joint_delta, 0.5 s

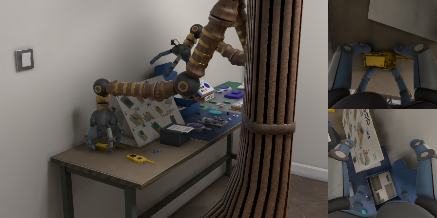R joints 3 -28 49 136 57 -94 62, 351 -444 271, 56 26 -78, 6 -96 -27, 195, tips 0 -110 179, 109 0 179, 0 109 179, -109 0 179. L joints -21 20 0 69 0 -89 50, 645 27 21, 0 0 -100, -87 -49 0, 95, tips 0 57 179, 57 0 179, 0 -57 179, -57 0 179. Torso joints 565. Base. Camera 296 2001 783, 3 -96 -28, -100 -3 -1

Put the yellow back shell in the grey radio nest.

L500500500500500500500490t500495500i495500500m500505500r505500500
